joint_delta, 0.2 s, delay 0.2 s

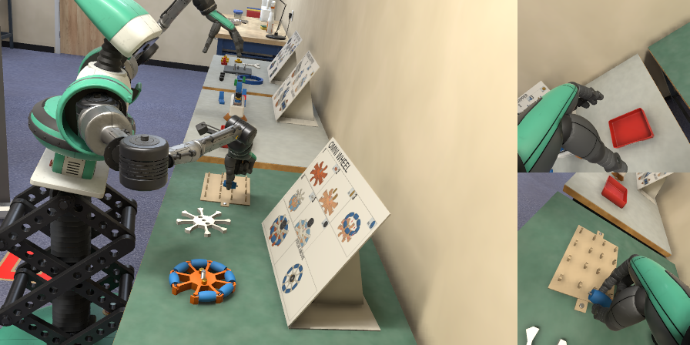R joints 105 74 -93 125 109 -56 -24, 413 -148 71, -6 3 -100, 33 94 1, 8, tips 15 30 124, 15 61 125, 7 44 64, -9 41 58, -21 40 52. L joints 121 76 -58 111 92 -106 35, 420 328 348, 0 0 -100, -100 0 0, 96, tips 15 12 123, 21 -106 124, 4 -106 125, -13 -107 122, -28 -104 102. Torso joints 193. Base. Camera 171 -1469 663, 22 90 -38, 97 -18 13

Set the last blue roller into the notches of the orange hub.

R472726531511590413350492t502514496i503485495m500501498r499501499l500502498 B500500500
